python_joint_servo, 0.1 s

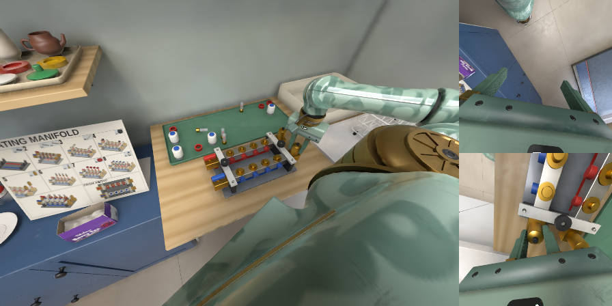R joints 100 115 -106 130 113 -100 128, 228 -485 993, -1 1 -100, 99 15 -1, 30. L joints 88 119 -69 137 -118 121 -172, 204 463 1123, 1 1 -100, -50 87 0, 110. Torso joints 379. Base. Head -42 50. Camera 109 -51 1412, 48 -43 -77, -67 -74 0
right.servo_j([1.740, 1.999, -1.842, 2.264, 1.965, -1.743, 2.233])
right.gripper.move(0.030)
left.servo_j([1.542, 2.084, -1.202, 2.388, -2.068, 2.110, -3.010])
left.gripper.move(0.110)
torso.move(0.379)
base.move(0.000, 0.000, 0.000)
head.move(-0.732, 0.872)

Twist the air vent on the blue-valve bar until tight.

right.servo_j([1.678, 1.986, -1.793, 2.265, 1.969, -1.725, 2.733])
right.gripper.move(0.021)
left.servo_j([1.541, 2.083, -1.194, 2.386, -2.066, 2.116, -3.014])
torso.move(0.377)
